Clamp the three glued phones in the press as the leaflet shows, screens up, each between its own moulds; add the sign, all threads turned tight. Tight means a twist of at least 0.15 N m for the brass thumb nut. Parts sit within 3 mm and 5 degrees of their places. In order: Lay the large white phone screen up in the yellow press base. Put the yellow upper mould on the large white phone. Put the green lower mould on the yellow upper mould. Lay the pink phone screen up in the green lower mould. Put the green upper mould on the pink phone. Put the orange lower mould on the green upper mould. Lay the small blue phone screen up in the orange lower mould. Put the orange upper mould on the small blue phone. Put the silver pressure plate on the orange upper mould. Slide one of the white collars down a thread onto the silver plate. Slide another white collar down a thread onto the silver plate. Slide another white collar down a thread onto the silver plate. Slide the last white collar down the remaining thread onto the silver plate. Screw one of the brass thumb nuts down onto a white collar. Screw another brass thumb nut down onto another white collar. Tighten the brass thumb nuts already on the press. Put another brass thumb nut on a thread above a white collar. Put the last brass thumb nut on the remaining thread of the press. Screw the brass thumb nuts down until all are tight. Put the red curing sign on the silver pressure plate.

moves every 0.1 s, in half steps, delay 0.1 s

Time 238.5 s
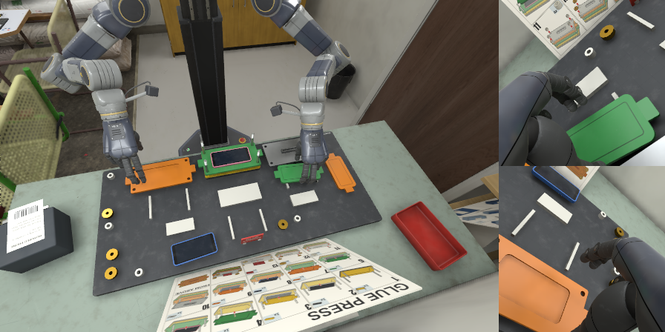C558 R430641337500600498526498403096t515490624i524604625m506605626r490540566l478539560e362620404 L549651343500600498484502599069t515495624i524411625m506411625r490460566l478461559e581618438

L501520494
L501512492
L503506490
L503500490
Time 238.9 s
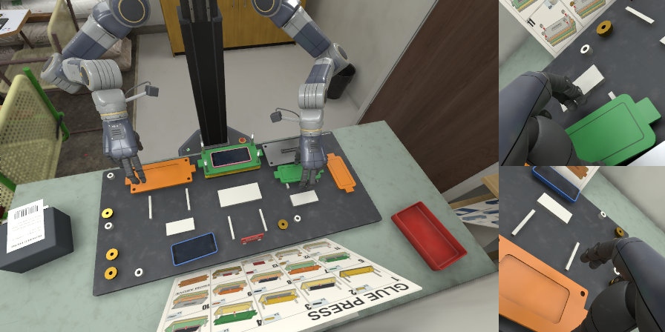C558 R430641337500600498526498403096t515490624i524604625m506605626r490540566l478539560e362620404 L549655341500600498484502599070t515496624i524411625m506411625r490460566l478461559e579620438

L500496500
L499496510
L500496512
L499496506
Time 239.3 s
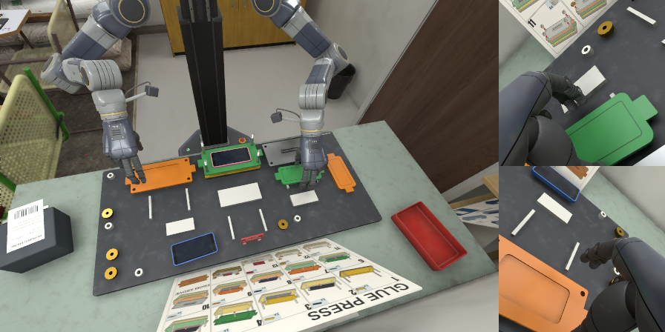C558 R430641337500600498526498403096t515490624i524604625m506605626r490540566l478539560e362620404 L549655341500600498484502599070t515496624i524411625m506411625r490460566l478461559e579620437

hold
hold
L501500504500496500500
L501500508500492500500
L501508508
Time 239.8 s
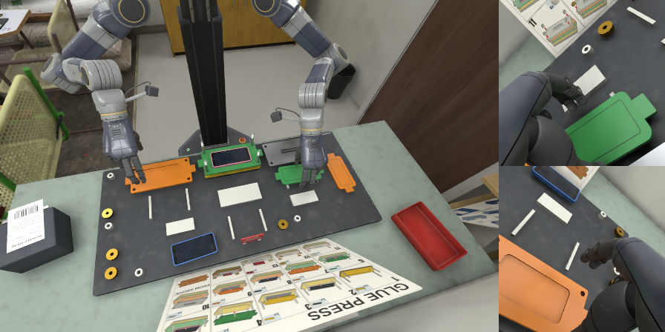C558 R430641337500600498526498403096t515490624i524604625m506605626r490540566l478539560e362620404 L549655341500600498483502599070t515496624i524411625m506411625r490460566l478461559e579620438

L501514506
hold
L500504502
hold
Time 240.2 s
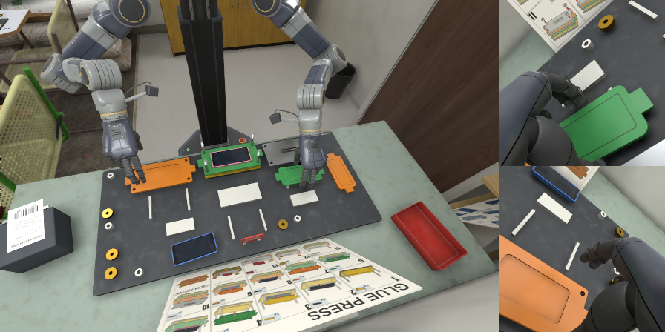C558 R430641337500600498526498403096t515490624i524604625m506605626r490540566l478539560e362620404 L549657342500600498481502598068t515494624i524411625m506411625r490460566l478461559e579621439

hold
L498500502t500495500i500505500m500504500
Lt500494500m500505500e502496500
L500500502i500505500m500505500
Lt500500501i500501500m500505500
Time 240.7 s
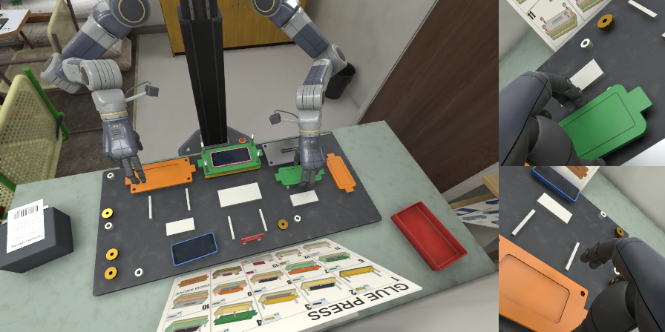C558 R430641337500600498526498403096t515490624i524604625m506605626r490540566l478539560e362620404 L549657342500600498481502598063t515492624i524414625m506414625r490460566l478461559e579621439

Lt500495500i500502500m500502500
Lt501489499i499505500m500503499r500500498l501500498
Lt501484499i499507500m500504499r500500497
L500496502m500506499r500500497l501500497
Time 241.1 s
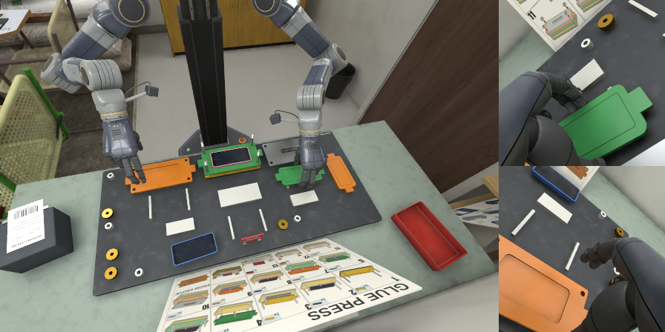C558 R430641337500600498526498403096t515490624i524604625m506605626r490540566l478539560e362620404 L549657342500600498481502598061t515491624i524415625m506415625r490460565l479461559e579621439

L498484502i500508500m500507499r500500497
L498464502r500500497l501500498
L494438503498498500500r500500497l500500498
L484416504e516460469
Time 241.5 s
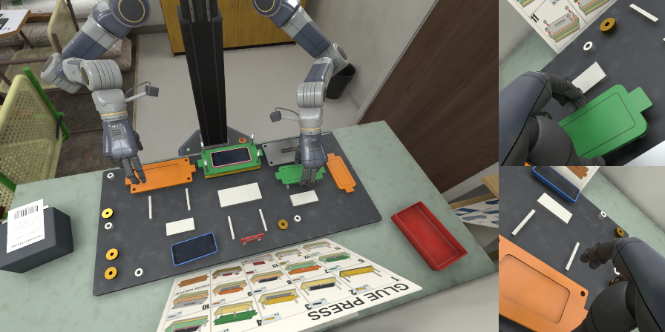C558 R430641337500600498526498403096t515490624i524604625m506605626r490540566l478539560e362620404 L549654342500600498481502598060t515491624i524415625m506415625r490460561l479461556e579620438

L459412510500498500500r500499497l500500498e512454456
L433420515
L414438518502498500500r500499498l500499498
L404456522
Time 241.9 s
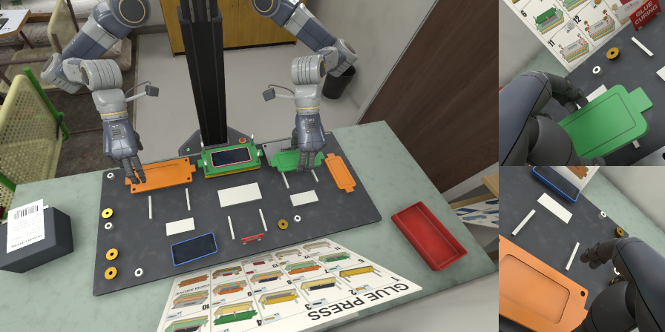C558 R430641337500600498526498403096t515490624i524604625m506605626r490540566l478539560e362620404 L541636344500600498479502598060t515491624i524415625m507415625r490459558l479461553e581612430

L398470522500496500500e466480432
L396484523r500499499l500499499e456482429
L394496523500498500500e448490431
L394506523500498500500e438496434
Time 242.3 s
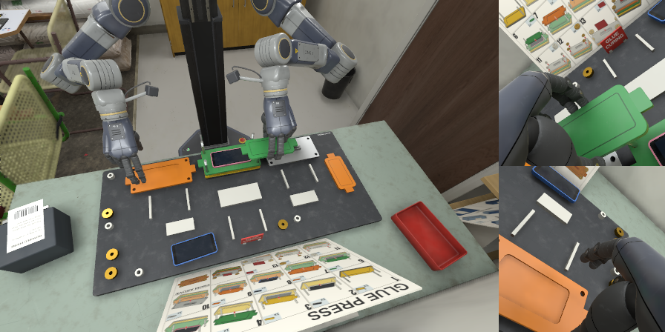C558 R430641337500600498526498403096t515490624i524604625m506605626r490540566l478539560e362620404 L518629348501600498477502597060t515491624i524415625m507415625r490459557l478459552e574607414

L402522522500498500500r499499499l500499499e436504446
L414540520e442516462
L445560514e462528487
L477570507500498500500e485532508
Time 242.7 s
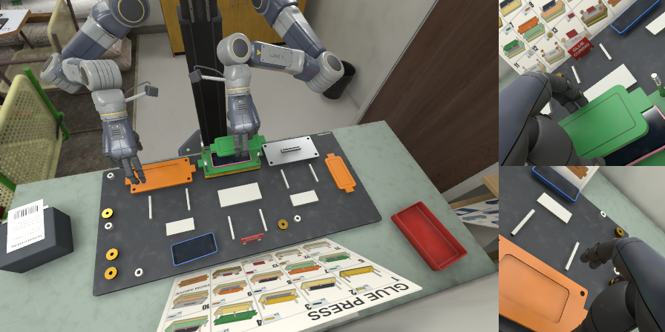C558 R430641337500600498526498403096t515490624i524604625m506605626r490540566l478539560e362620404 L497634352501600498475502597060t515491624i524415625m507415625r490458556l478458551e561608402

L495562505e498528516
L501546504500500502500e502522516
L502524502
L500506502
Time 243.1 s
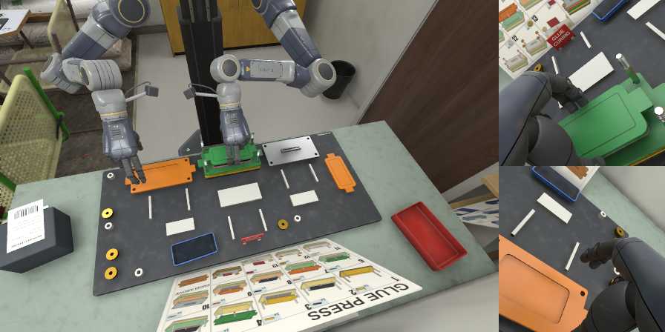C558 R430641337500600498526498403096t515490624i524604625m506605626r490540566l478539560e362620404 L493647353501600498475502597060t515491624i524415625m507415625r490457556l478458551e559614405

hold
hold
L498500502498500498500
L496502501495500497500
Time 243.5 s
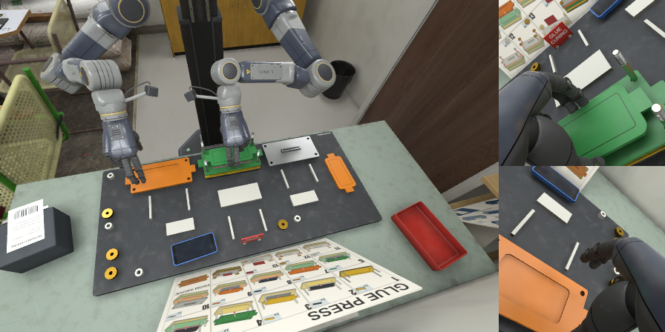C558 R430641337500600498526498403096t515490624i524604625m506605626r490540566l478539560e362620404 L493648353501600498475502597060t515491624i524415625m507415625r490457556l478458551e559615405

L496504501495500497500
L498504500497500496500
hold
L500498502
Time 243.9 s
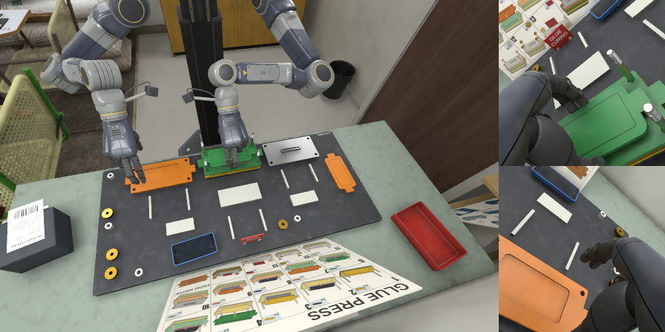C558 R430641337500600498526498403096t515490624i524604625m506605626r490540566l478539560e362620404 L492649353503600496475505597060t515491624i524415625m507415625r490457556l478458551e558615404

L502498502498500500500
hold
L504498501
L504500499
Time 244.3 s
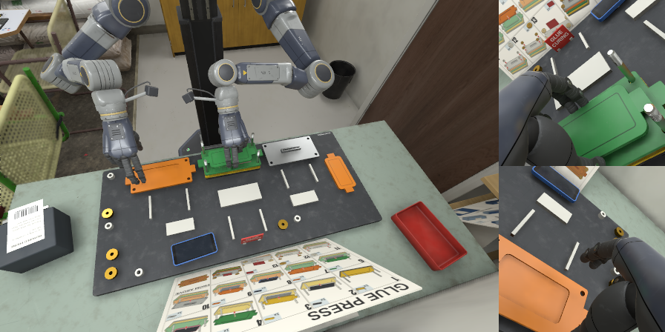C558 R430641337500600498526498403096t515490624i524604625m506605626r490540566l478539560e362620404 L493649352503600495475506597060t515491624i524416625m507415625r490457556l478458551e558615404

L504502499503500504500
L504502501503500506500
L502504502503500508500
L502504502503500508500
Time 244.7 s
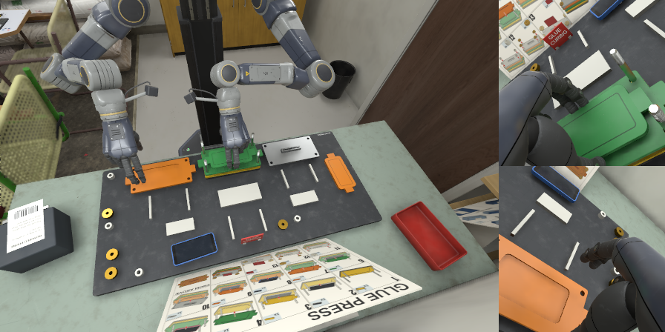C558 R430641337500600498526498403096t515490624i524604625m506605626r490540566l478539560e362620404 L493650352500600497475503597060t515491624i524416625m507415625r490457556l478458551e559616405

L502504502
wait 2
Lt501493500i499503500m500503500
Lt500499500i500500501m500500501
Lt500501500i500498500m500498500
L501500504t500502500i500497500m500497500
L501494504t500504500i500496499m500496499
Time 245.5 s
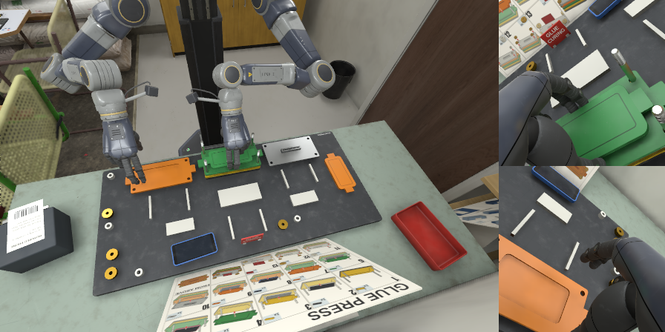C558 R430641337500600498526498403096t515490624i524604625m506605626r490540566l478539560e362620404 L493650352498600498474502597063t515492624i524414626m507414625r490457556l478458551e559617407

L500488502t500505500i500496500m500496500r500501502l500501501
L500490502t500503500r501503503l501503503
L500494502r500502506l500501504
Lr500501504l501501503
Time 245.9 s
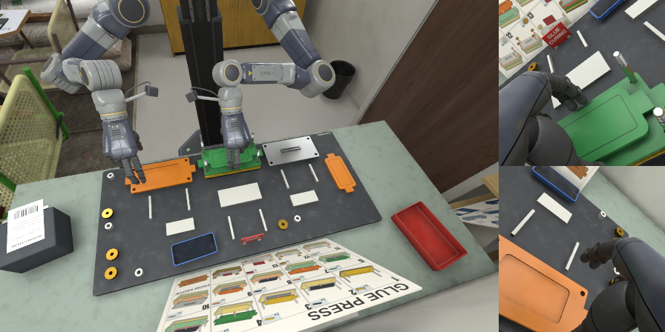C558 R430641337500600498526498403096t515490624i524604625m506605626r490540566l478539560e362620404 L493649352498600498474502597072t515497624i524410626m507410625r490459558l478459552e559616406

Lr500500503l501501505
L502500502r500500502
L502504500502502498500r500500502l500500504
L501506496501502494500r500500502l500500502
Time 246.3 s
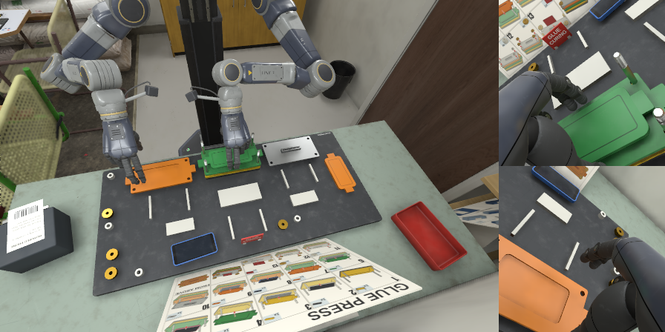C558 R430641337500600498526498403096t515490624i524604625m506605626r490540566l478539560e362620404 L493648352498600498474502597072t515497624i524409626m507410625r490460562l479461558e559616406

L502504498r500500502
Lr500500502
L500500502
hold
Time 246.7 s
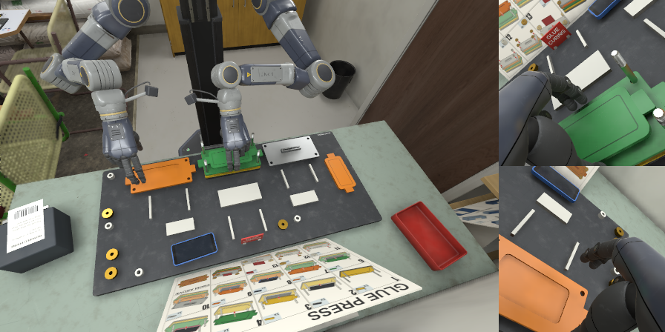C558 R430641337500600498526498403096t515490624i524604625m506605626r490540566l478539560e362620404 L493650351501600498475502597072t515497624i524409626m507410625r490460565l478461560e559616405

Lt500496500i500503500m500504500
Lt500495500i500504500m500505500
Lt500495500m500505500
Lt500501500i500504500m500505500
Lt500501500i500504500m500505500
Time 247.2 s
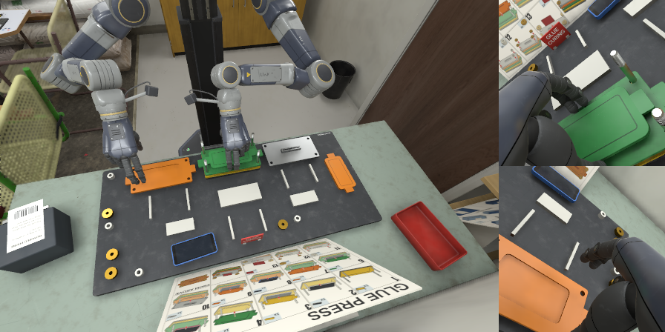C558 R430641337500600498526498403096t515490624i524604625m506605626r490540566l478539560e362620404 L493650352501600498475502597066t515495624i524413626m507414625r490460566l478461560e559616405

Li500504500m500505500
Li500504500m500505500
Li500505500m500499500
Li500505500
